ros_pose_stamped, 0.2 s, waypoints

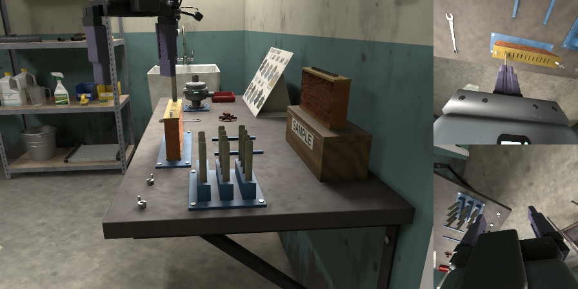R 463 2 315, 0 0 -100, 0 -100 0, 94. L -17 412 272, 0 0 -100, 77 -64 0, 2. Base. Camera 903 -254 374, -69 64 -33, 68 73 -2
right_pose: {position: {x: 0.4632, y: 0.0015, z: 0.3146}, orientation: {x: 1.000, y: 0.000, z: 0.000, w: 0.000}}
right_gripper: {position: 0.0940}
left_pose: {position: {x: -0.0171, y: 0.4121, z: 0.2722}, orientation: {x: 0.905, y: 0.425, z: -0.001, w: 0.001}}
left_gripper: {position: 0.0024}
base: {forward: 0.0000, left: 0.0000, turn_left: 0.000}

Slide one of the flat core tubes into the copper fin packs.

right_pose: {position: {x: 0.4631, y: 0.0015, z: 0.3143}, orientation: {x: 1.000, y: 0.000, z: 0.000, w: 0.000}}
left_pose: {position: {x: -0.0170, y: 0.4127, z: 0.2565}, orientation: {x: 0.905, y: 0.424, z: -0.001, w: 0.000}}
left_gripper: {position: 0.0040}
base: {forward: 0.0000, left: -0.0001, turn_left: 0.000}
